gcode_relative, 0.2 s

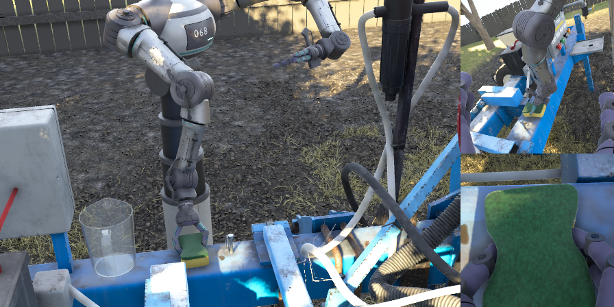R 317 -315 693, 50 -44 -75, -66 -75 0, 46, tips 0 -30 96, 8 26 97, -8 28 97. L 319 98 1041, -34 -94 -7, -84 33 -42, 83, tips 0 50 96, 8 -49 97, -8 -49 97. Camera 1101 -1106 1475, -57 70 -44, 79 61 -5

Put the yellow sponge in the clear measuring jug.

T1 G91 G1 X12.8 Y13.5 Z-0.2 A0.0 B0.1 C1.2 S30.5
